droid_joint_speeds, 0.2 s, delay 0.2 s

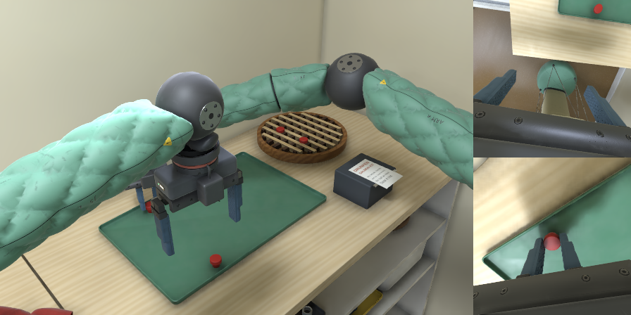R joints 100 6 -116 63 -69 73 64, 943 92 32, 0 0 -100, -22 -98 0, 25. L joints 113 55 -85 134 -65 97 -99, 507 183 297, 0 0 -100, 0 -100 0, 110. Torso joints 608. Camera 32 442 769, 69 -48 -54, -59 -81 -4

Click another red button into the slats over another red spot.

[0.10, 0.05, 0.04, 0.05, 0.03, 0.09, -0.01, 1.00, 0.00, 0.00, 0.00, 0.00, 0.00, 0.00, 0.00, 0.00, 0.000]
